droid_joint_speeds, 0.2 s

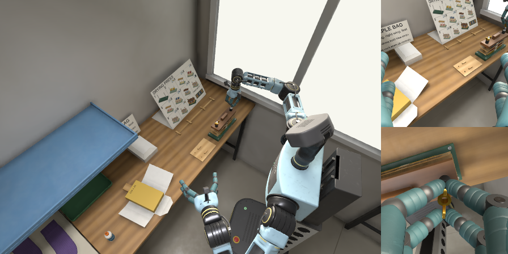R joints 77 80 -67 94 -91 100 -45, 446 -454 168, 1 1 -100, -50 -86 -1, 0, tips 19 -6 130, 19 8 130, -19 6 130, -19 -8 130. L joints 15 56 36 132 -71 80 -98, 394 237 404, 58 -75 -33, -79 -61 -1, 112, tips 19 66 131, 19 -66 131, -19 -66 131, -19 66 131. Torso joints 651. Base. Camera 260 596 1231, 26 -56 -78, -92 -40 -1

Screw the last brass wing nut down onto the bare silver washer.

[-0.04, 0.01, -0.02, 0.02, 0.00, -0.06, 0.01, 1.00, 0.000, 0.000, 0.000, 0.000, 0.000, 0.000, 0.000, 0.000, 0.000, 0.000, 0.000, 0.000, 0.00, 0.00, 0.00, 0.00, 0.00, 0.00, 0.00, 0.00, 0.000, 0.000, 0.000, 0.000, 0.000, 0.000, 0.000, 0.000, 0.000, 0.000, 0.000, 0.000, 0.000, 0.000, 0.000, 0.00]
